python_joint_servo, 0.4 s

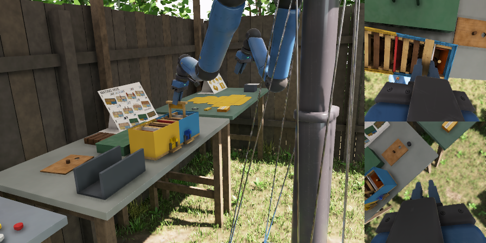R joints 35 7 133 10 -109 -11, 448 -433 343, 51 -16 -85, -31 -95 0, 19. L joints -33 38 62 -13 -87 42, 626 -86 211, 31 6 -95, 17 -99 0, 19. Torso joints 824. Base. Camera -438 1061 505, 65 -72 -25, -75 -66 -6
right.servo_j([0.616, 0.119, 2.323, 0.167, -1.897, -0.201])
right.gripper.move(0.019)
left.servo_j([-0.582, 0.661, 1.084, -0.218, -1.515, 0.740])
left.gripper.move(0.019)
torso.move(0.824)
base.move(0.000, 0.000, 0.000)

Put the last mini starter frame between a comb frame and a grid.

left.servo_j([-0.572, 0.685, 0.884, -0.187, -1.369, 0.763])
left.gripper.move(0.000)
